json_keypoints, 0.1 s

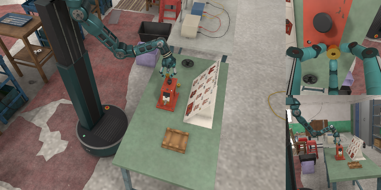R 570 190 209, -1 -1 -100, -99 15 0, 34, tips 0 -25 152, 22 13 152, -22 13 152. Base. Camera 958 -838 1233, -33 57 -75, 88 48 -2
{"arm": {"points": [570.9, 190.9, 329.3, 596.7, 186.3, 209.2, 543.8, 194.1, 209.4], "thumb": [0.0, -24.8, 152.0], "index": [21.8, 12.6, 152.3], "middle": [-21.8, 12.6, 152.0]}, "base": [0.0, 0.0, 0.000]}

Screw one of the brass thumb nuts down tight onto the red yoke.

{"arm": {"points": [570.5, 189.4, 328.4, 592.2, 192.4, 208.3, 547.5, 186.8, 208.5], "thumb": [0.0, -20.6, 152.0], "index": [17.5, 10.4, 152.1], "middle": [-18.5, 10.4, 151.9]}}
